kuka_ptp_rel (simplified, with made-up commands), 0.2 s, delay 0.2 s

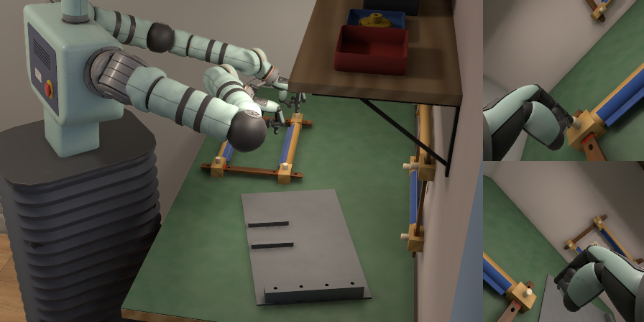R joints 53 64 -59 134 80 -145 166, 440 -276 150, 20 -17 -96, 74 -62 27, 0, tips 17 37 68, 14 40 105, 5 37 63. L joints 72 12 -63 44 67 -31 17, 657 -63 58, 20 -18 -96, -75 61 -27, 0, tips 18 -37 68, 15 -39 104, 5 -37 63. Torso joints 261. Base. Camera -465 -1657 1084, 43 73 -53, 86 -51 -1

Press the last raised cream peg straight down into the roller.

R: PTP_REL {A1 -0.10, A2 0.10, A3 0.01, A4 0.13, A5 -0.07, A6 0.03, A7 0.04}
L: PTP_REL {A1 -0.04, A2 0.04, A3 -0.01, A4 0.32, A5 -0.46, A6 -0.14, A7 0.55}
